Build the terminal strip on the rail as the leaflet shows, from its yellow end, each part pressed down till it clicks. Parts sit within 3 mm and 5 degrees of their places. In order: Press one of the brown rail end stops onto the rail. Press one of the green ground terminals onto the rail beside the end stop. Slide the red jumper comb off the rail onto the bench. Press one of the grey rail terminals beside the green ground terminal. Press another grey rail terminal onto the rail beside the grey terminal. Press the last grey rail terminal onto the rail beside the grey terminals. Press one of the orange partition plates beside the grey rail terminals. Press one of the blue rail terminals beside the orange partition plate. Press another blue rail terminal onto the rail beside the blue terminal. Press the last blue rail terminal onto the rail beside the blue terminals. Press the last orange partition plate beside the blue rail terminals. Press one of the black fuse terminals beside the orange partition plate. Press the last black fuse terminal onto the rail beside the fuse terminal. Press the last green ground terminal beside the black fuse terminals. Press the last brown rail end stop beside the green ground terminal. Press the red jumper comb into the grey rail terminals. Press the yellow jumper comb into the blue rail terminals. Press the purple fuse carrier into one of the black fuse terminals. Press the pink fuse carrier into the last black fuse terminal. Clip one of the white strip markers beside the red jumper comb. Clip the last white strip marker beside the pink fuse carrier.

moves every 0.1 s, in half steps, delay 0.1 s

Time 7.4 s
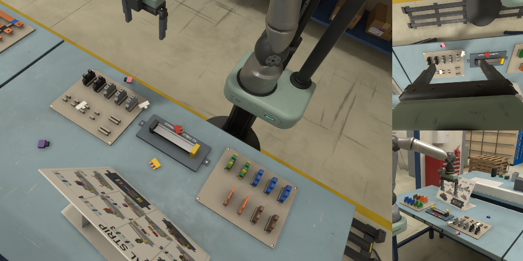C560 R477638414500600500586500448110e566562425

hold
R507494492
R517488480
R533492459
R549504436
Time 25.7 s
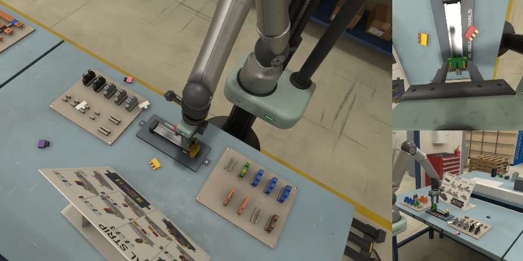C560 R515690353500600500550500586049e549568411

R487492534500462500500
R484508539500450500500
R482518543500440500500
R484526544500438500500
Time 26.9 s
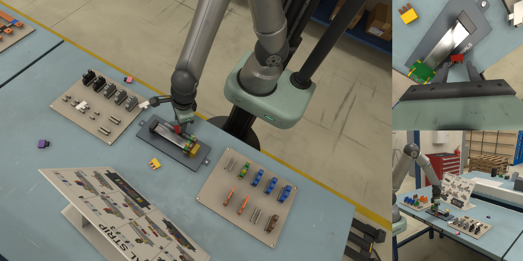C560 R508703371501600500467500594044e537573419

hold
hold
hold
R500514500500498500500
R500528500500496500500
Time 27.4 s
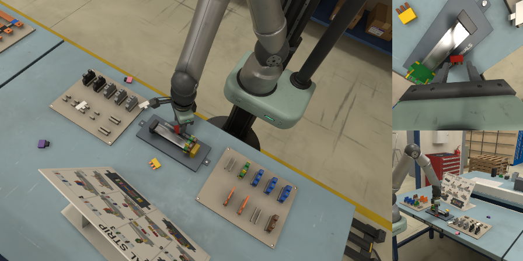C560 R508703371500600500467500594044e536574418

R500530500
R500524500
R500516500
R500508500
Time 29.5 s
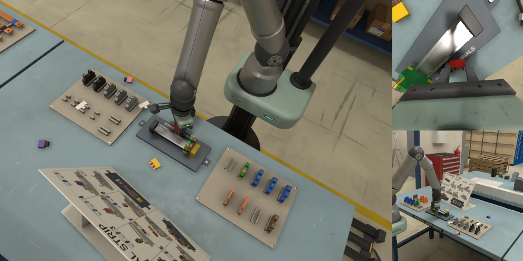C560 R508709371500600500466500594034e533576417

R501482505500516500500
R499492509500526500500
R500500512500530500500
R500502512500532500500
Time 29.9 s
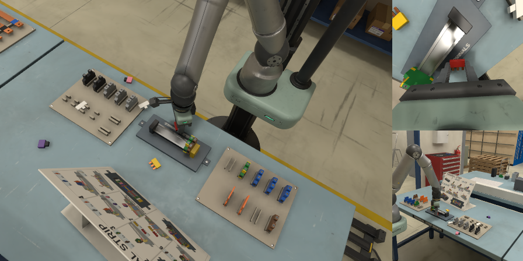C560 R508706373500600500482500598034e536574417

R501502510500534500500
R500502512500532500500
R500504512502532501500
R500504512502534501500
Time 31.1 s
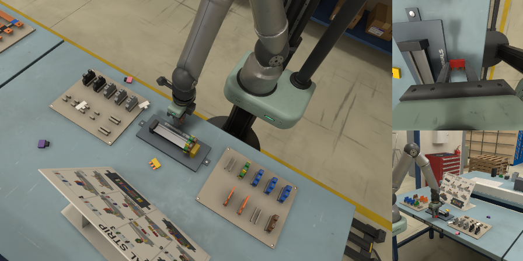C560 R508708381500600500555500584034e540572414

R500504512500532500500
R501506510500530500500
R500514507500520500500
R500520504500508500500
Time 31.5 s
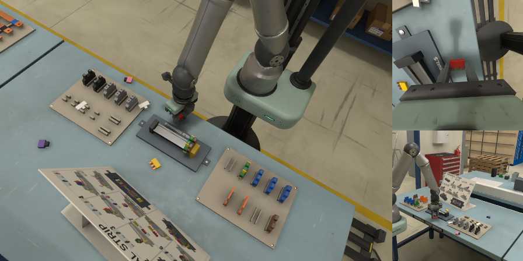C560 R509710383500600500571500570034e540572413

R500516500
R500508500
hold
R500502500500502500510
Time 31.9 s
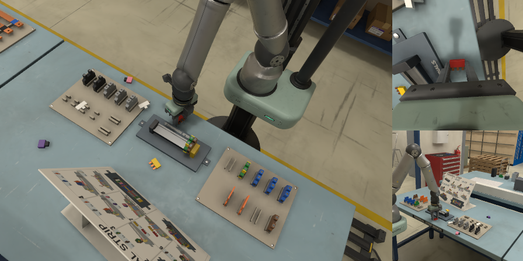C560 R508713383500600500572500570034e538573412

R500500500
hold
hold
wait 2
R500482500
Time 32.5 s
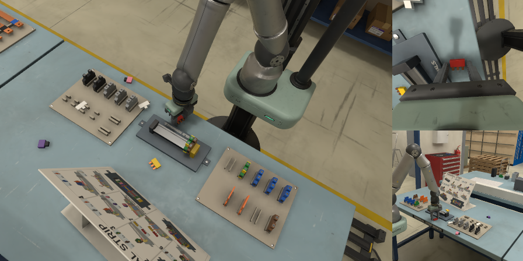C560 R508713383500600500572500569044e538573412

R494464503500498500500
R470454508500496500500
R446454512500494500506
R427454517500490500500
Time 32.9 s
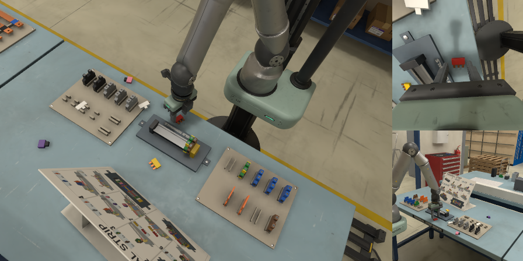C560 R504705384500600500571500571044e542570417

R418456521500484500500
R413460521500482500500
R411460522500482500500
R409464521500482500500
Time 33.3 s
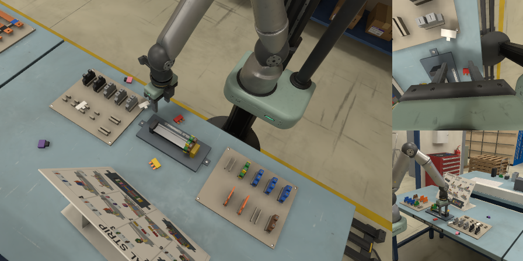C560 R486695389500600500562500579050e539572423

R411472522500484500500
R415486522500488500500
R426500519500492500500
R452518511
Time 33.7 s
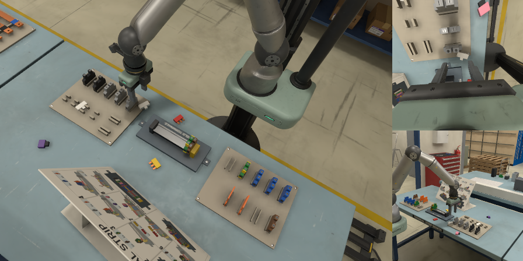C560 R467690394501600500553500585050e530577426

R476530505501498503500
R493522500
R500506500500500500500
R502500501
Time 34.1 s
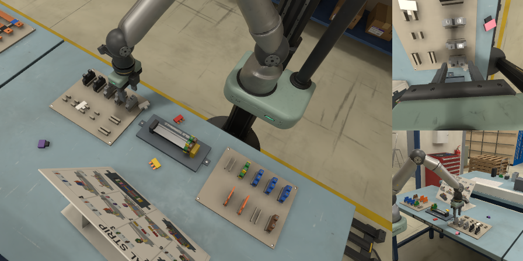C560 R462695395500600500552500586050e526580426

hold
hold
R500500500
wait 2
R500514500
R501528498
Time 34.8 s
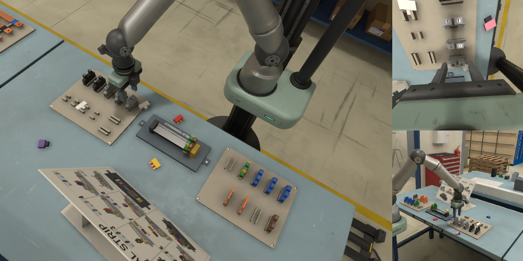C560 R462695395500600500552500586050e525580426

R501532498
R500528500
R500516500
hold
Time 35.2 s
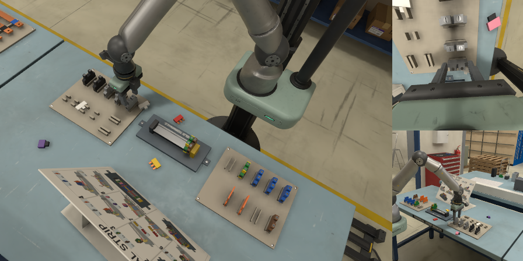C560 R462701395500600500552500586050e522583426

R500500500
R500500500500500500460
R500500500500500500460
R500500500500500500460
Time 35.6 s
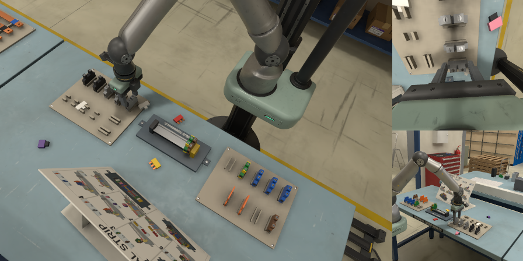C560 R462701395500600500552500586037e522583426

R500500500500500500490
R500500500500500500490
R500500500500500500490
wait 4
R500478500
R504458498
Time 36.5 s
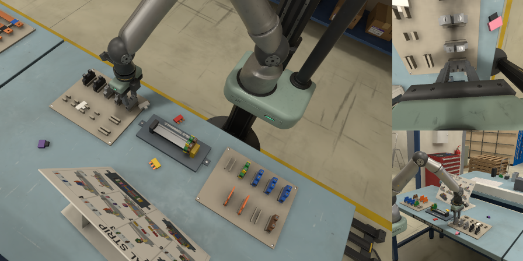C560 R462700395500600500552500586037e523582426

R522452483
R545456464
R564458450
R577462441
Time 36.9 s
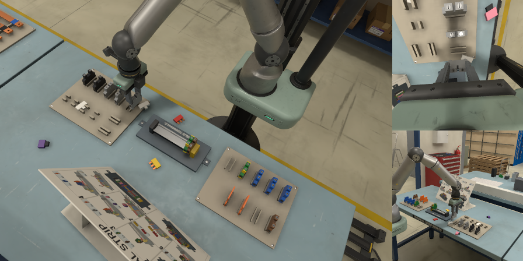C560 R471690388500600500552500586037e533575423

R583466435
R583468435
R584472433
R584476433
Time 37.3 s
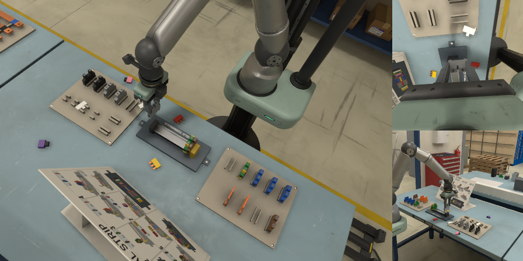C560 R489683373500600500552500586037e545569418

R584480433
R583486435
R573500443
R557514455
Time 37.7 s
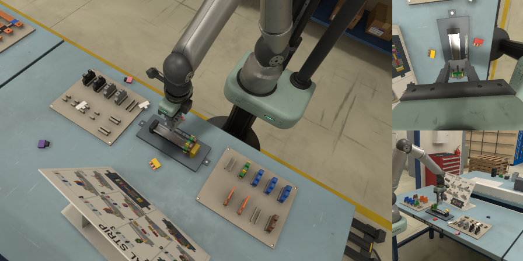C560 R507680359500600500552500586037e553567414

R532532473
R512542488e470514492
R501530498
R499510502
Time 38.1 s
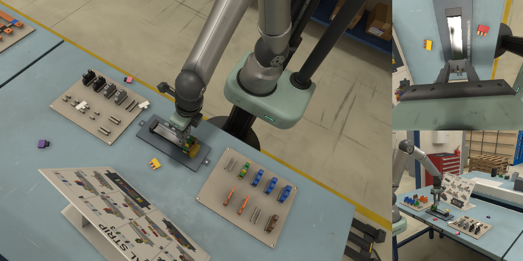C560 R511687355500600500552500586037e549569411

hold
hold
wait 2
R508510495
R514520492
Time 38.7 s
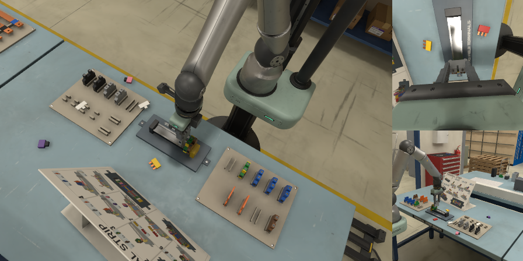C560 R511687355500600500552500586037e548569411

R510528494
R504532498
R501530498
R501524498
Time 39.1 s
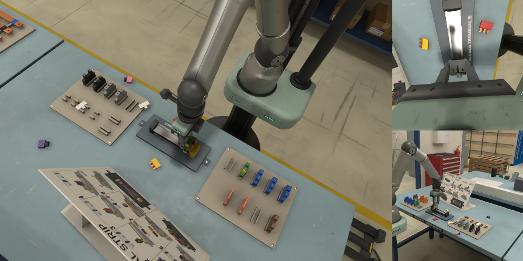C560 R513694354500600500552500586037e545571408

R502520501
R500520500
R500520500
R500518500
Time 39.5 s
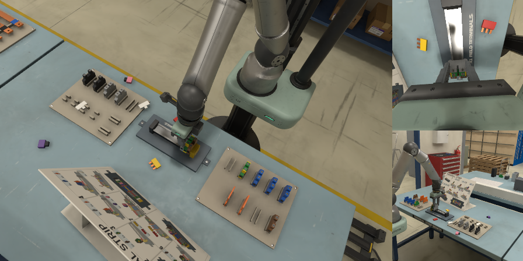C560 R513696354500600500552500586037e544571408

R500508500
R500498500
R500496500
hold
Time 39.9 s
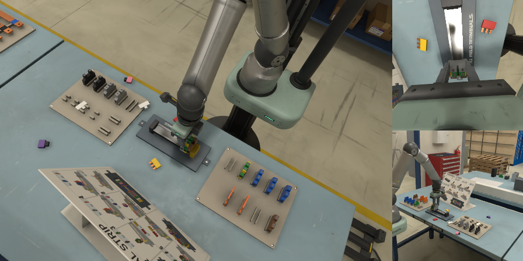C560 R513696354500600500552500586037e544571408

hold
R500500500
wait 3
R500500500500500500513
hold
hold
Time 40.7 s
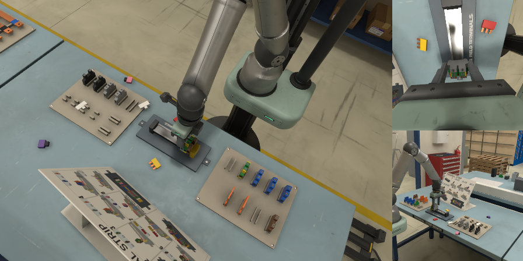C560 R513696354500600500552500586050e544571408

hold
R500492500
R500472500
R491460507
R472462523
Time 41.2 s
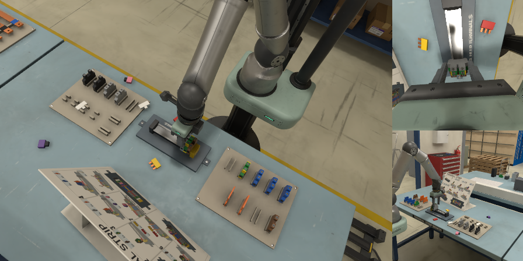C560 R513692354500600500552500586050e547570410

R450472538
R430482552
R419490562
R414494563
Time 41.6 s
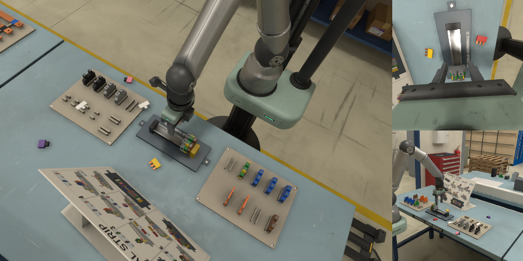C560 R500686363500600500552500586050e546569416

R416498564
R416502564
R416502564
R414504563
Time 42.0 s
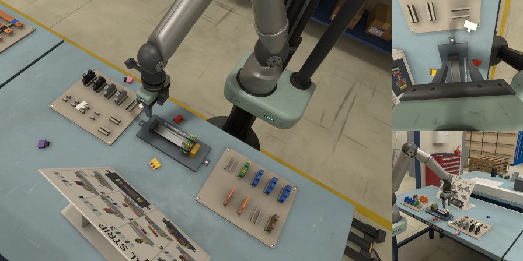C560 R482686378501600500552500586050e538572421

R414506563
R416510564
R419512562
R423518556
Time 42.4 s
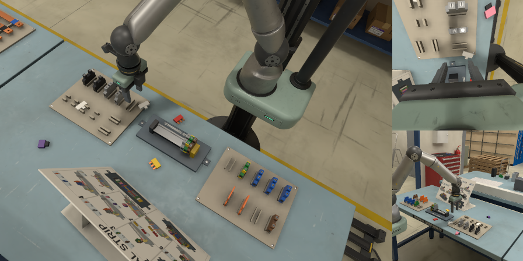C560 R463687392501600500552500586050e528578427

R435526547
R461534530
R485532514
R494518503
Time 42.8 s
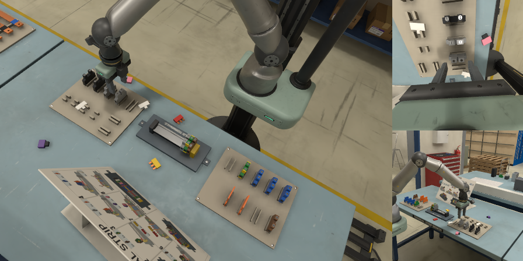C560 R452693401501600500552500586050e521585430

hold
hold
hold
hold
R501514498
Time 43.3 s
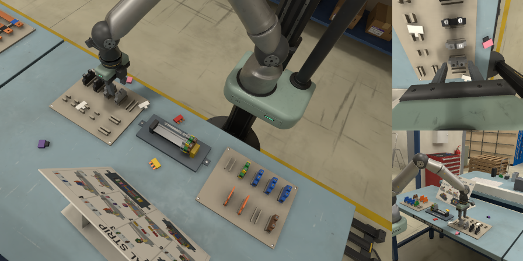C560 R451695401500600500552500586050e520585430

R501528498
R500532500
R500526500
R500514500
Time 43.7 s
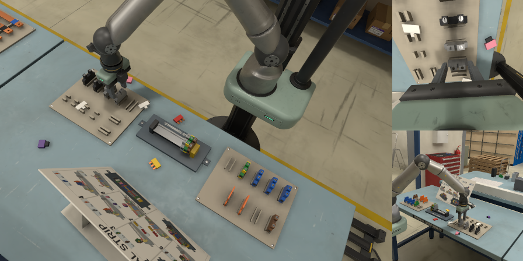C560 R452701401500600500552500586050e518587429

hold
hold
R500500500500500500460
R500500500500500500460
